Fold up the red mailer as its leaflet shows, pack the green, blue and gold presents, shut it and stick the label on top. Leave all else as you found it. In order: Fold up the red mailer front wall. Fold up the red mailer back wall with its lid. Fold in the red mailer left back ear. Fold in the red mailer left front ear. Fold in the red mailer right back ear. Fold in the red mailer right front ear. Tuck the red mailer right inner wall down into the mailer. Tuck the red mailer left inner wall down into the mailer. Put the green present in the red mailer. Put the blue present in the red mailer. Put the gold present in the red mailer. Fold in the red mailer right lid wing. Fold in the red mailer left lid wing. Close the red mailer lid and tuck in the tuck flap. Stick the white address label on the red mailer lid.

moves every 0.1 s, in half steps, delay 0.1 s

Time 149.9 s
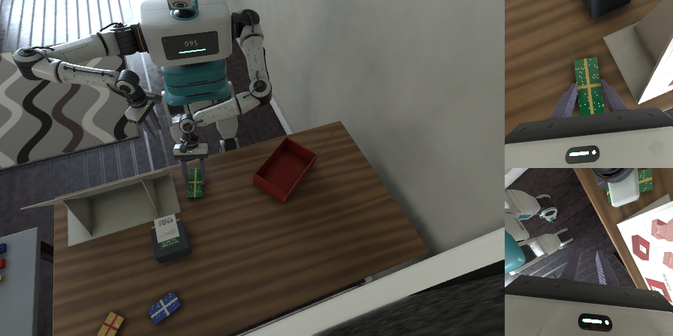C559 R406728428507600502467504406036e327652435 L447761387504588453400500492058e512685447

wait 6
L499490504
L500472510
L499446517
L500424523e513460493
L509414528500502500500e525450495
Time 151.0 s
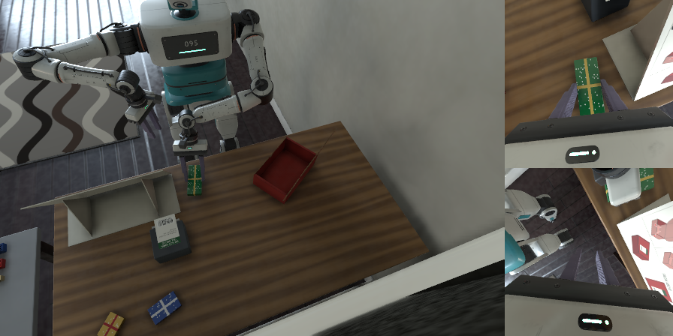C559 R406728428507600502467504406036e327652435 L447755390504588453400500492058e514683446

L527412530500508500500
L550426527500516500500
L576450520500520500500
L594472514501520498500
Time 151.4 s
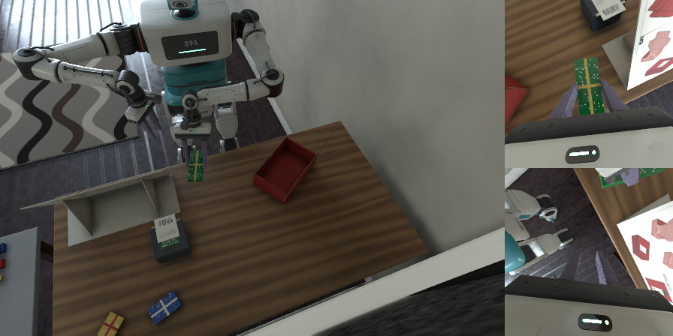C559 R406728428507600502467504406036e327652435 L452736396501588453400500499058e524673447

L601486509501520498500e607486556
L600494506500522500500e604484566
L603498506500522500500
L603498506501520498500
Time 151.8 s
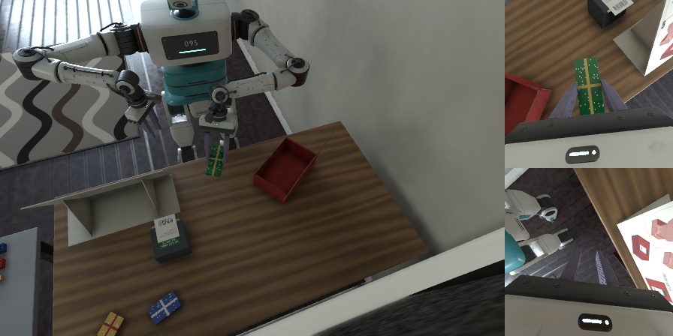C559 R406728428507600502467504406036e327652435 L473732399493588453401500515058e547669460

L601498505501520498500
L600498506500522500500
L602498508500520500500e556492584
L603498506501520498500e545488578
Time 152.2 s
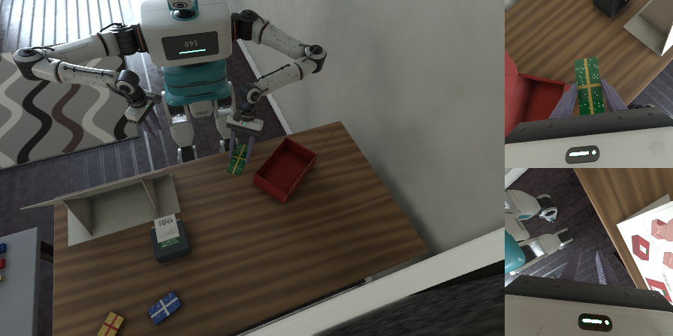C559 R406728428507600502467504406036e327652435 L496732401485588455405500531058e564668479

L601498505500522497500e536492573
L601498505498522499500e528496567
L601498505500520500500e522498559
L600504506501520498500e515500545
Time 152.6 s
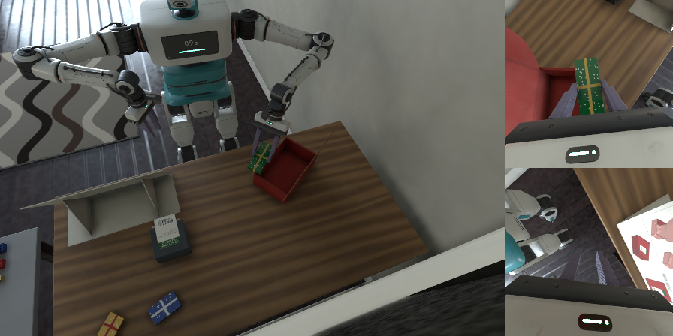C559 R406728428507600502467504406036e327652435 L518732403478588458411500546058e572667495

L593514506500520497500
L570518505500516497500
L533508501
L507500501
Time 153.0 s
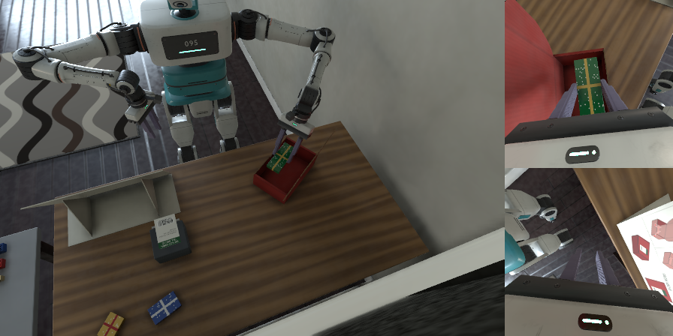C559 R406728428507600502467504406036e327652435 L538734405473588462418500557058e574667503

hold
L500500500500500500500
hold
hold
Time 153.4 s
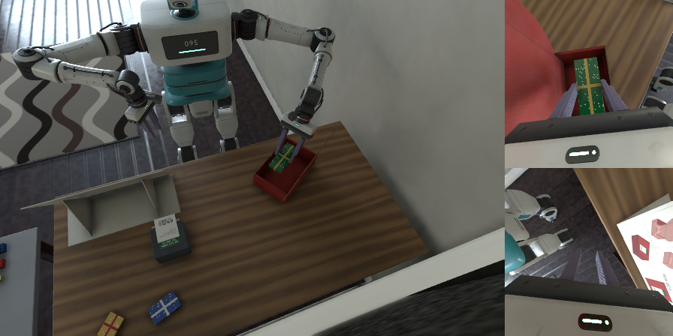C559 R406728428507600502467504406036e327652435 L539734405473588462419500558058e574667503

L500528500
L501558498
L501570498
L500568500
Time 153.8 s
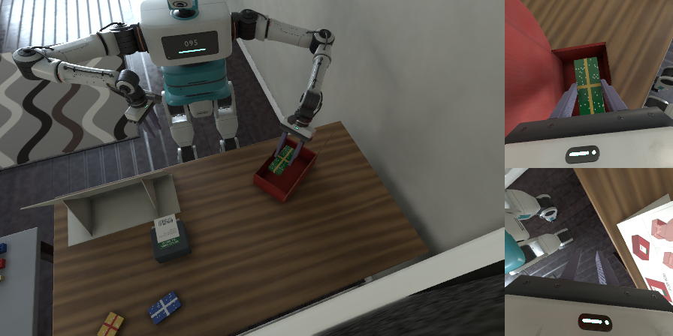C559 R406728428507600502467504406036e327652435 L539740405473588462419500558058e574669503

L500566500
L502564501e494516488
L502552501
L500536500
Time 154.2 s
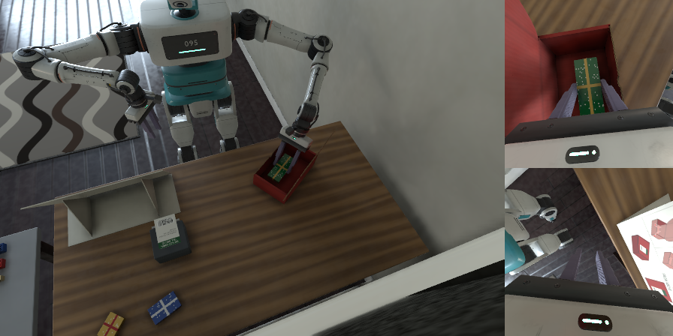C559 R406728428507600502467504406036e327652435 L539755405473588462419500558058e573674501

L500518500
hold
hold
L500502500500500500512
hold
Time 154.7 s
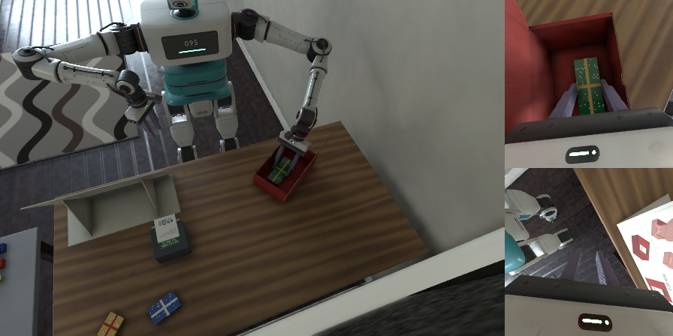C559 R406728428507600502467504406036e327652435 L539760405473588462419500558058e572676500

hold
hold
hold
hold
L500484500
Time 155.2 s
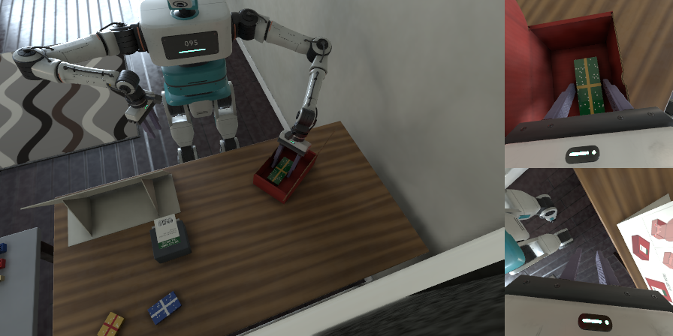C559 R406728428507600502467504406036e327652435 L539760405473588462419500558070e572676500

L500460500
L500434500
L500416500
L500406500
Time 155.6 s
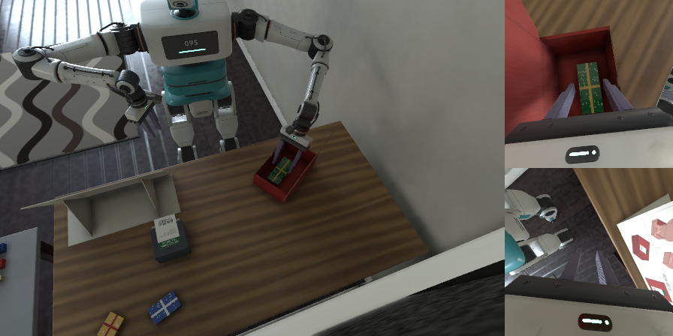C559 R406728428507600502467504406036e327652435 L539750405473588462419501558070e573673501

L500404500
L499426502e503476505
L499466502e502484501
hold
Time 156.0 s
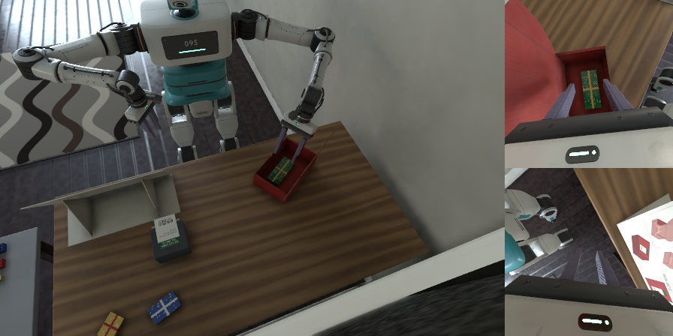C559 R406728428507600502467504406036e327652435 L539732405473588461419501558070e574667504

hold
hold
L480488525505502497500
L460478553512504492500
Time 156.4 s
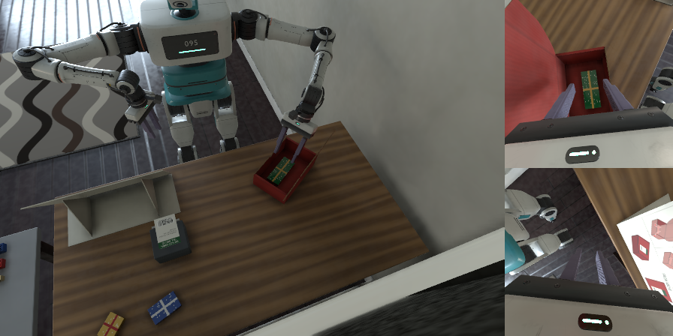C559 R406728428507600502467504406036e327652435 L538732405473589462419500558070e574667504

L450480568516504490500
L445492574517504488500
L444498576517504488500
L444500576516504490500
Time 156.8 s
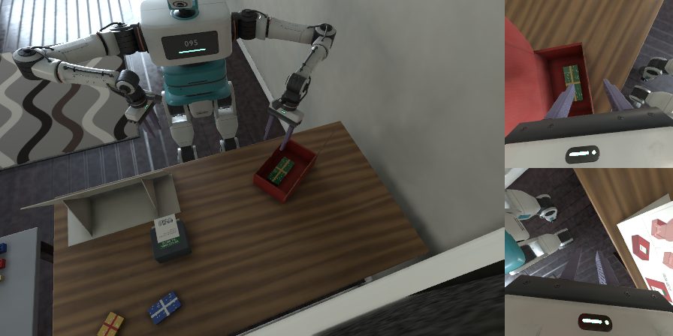C559 R406728428507600502467504406036e327652435 L527729420480594474420500561070e574664505

Re500502500 L444498576518504491500e497486485
L441498576518504491500
L441498576518504491500
L444500576516504490500
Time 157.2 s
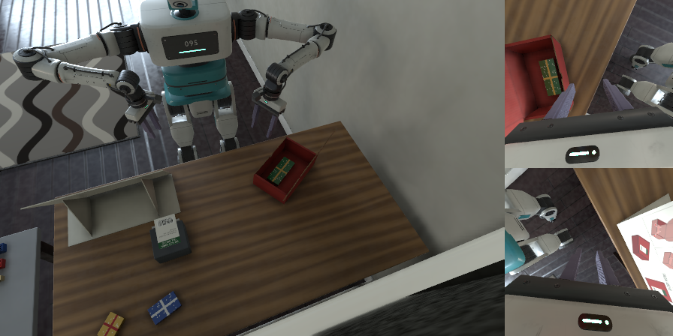C559 R406728428507600502467504406036e327652435 L514728437486598486422498562070e574662502

L442498574516504490500
L446498570516504490500
L468500543
L490500515506500499500e498490493
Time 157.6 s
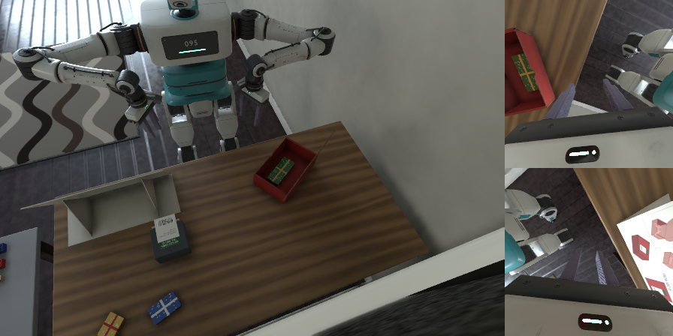C559 R406728428507600502467504406036e327652435 L502728452494600497423498564070e571661493

Le502490501
hold
hold
hold
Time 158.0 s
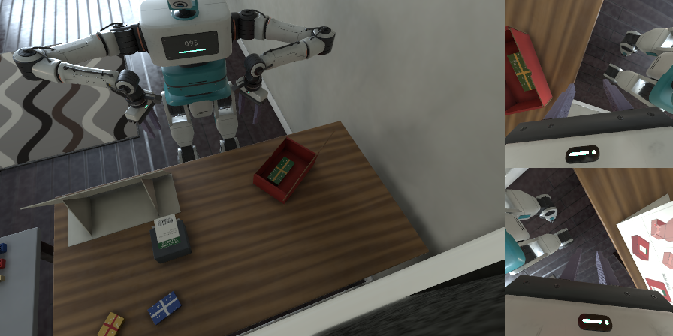C559 R406728428507600502467504406036e327652435 L501728452494600498423496564070e570659492

hold
B502500503
B508500513
B517500528
B526501542
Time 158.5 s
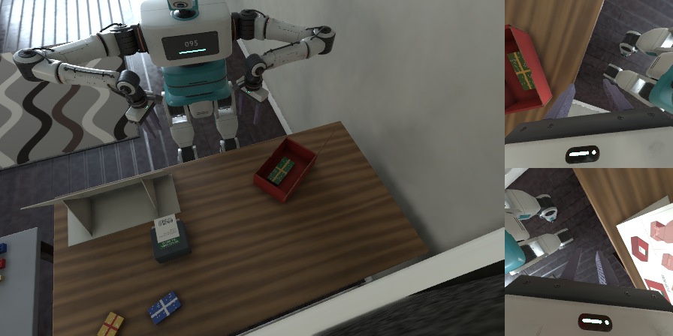C559 R407728427507600502468504405036e328652432 L502728452494600498422496563070e571660492

R503500497 B533502553
B539502562
R503500500 L502500501 B542502569
B544503572
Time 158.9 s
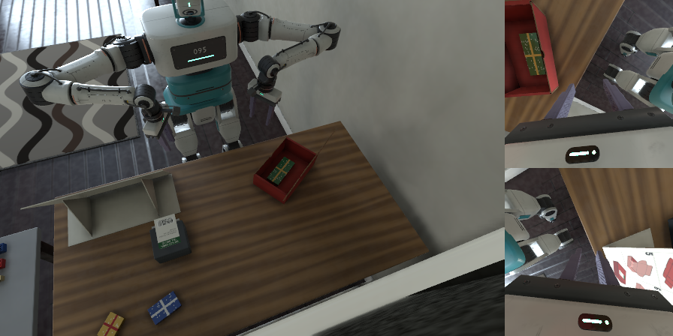C559 R427728410507600503483504402036e348652403 L516728450494600497413496550070e578660501

B544503571
B542503567
B537502561
B532502553
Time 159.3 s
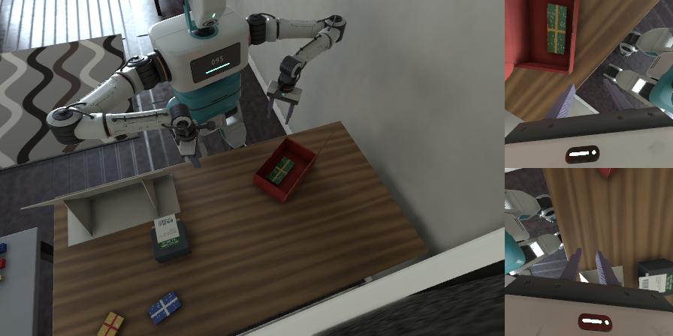C559 R457728392506600505505504400036e381652368 L536728451495600496405496530070e585660514

L499500502 B525501541
B517501528
R497500500 B508500513
L498498499
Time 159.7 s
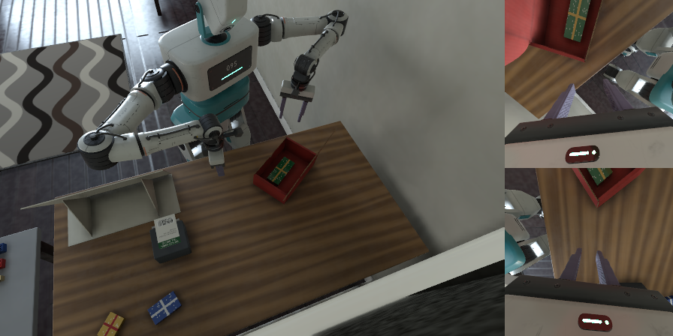C559 R477728385505600505518504402036e405652352 L548728453495600495402496517070e588660522

hold
R498500499
hold
R500500500
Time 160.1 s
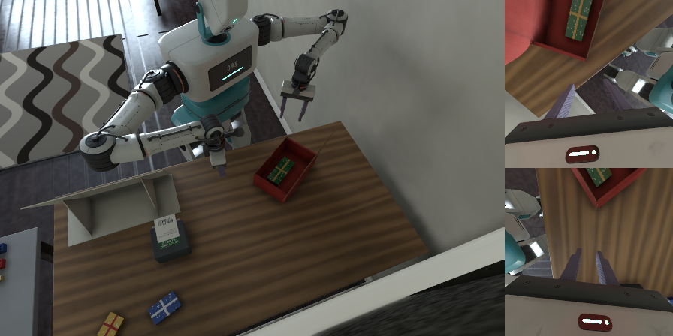C559 R477728385505600505518504402036e405652351 L548728453495600495402496517070e588660522

hold
hold
R483502461498512496540
R466504421496522492540
R457506406496526492540
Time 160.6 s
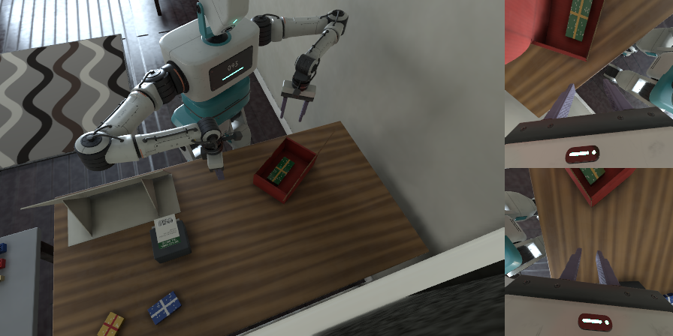C559 R475728379508600504512503401036e402653352 L548728453495600495402496517070e588660522

R459506405495526493540
R460504406495526493540
R459504408495526493540
R459504408493526492540
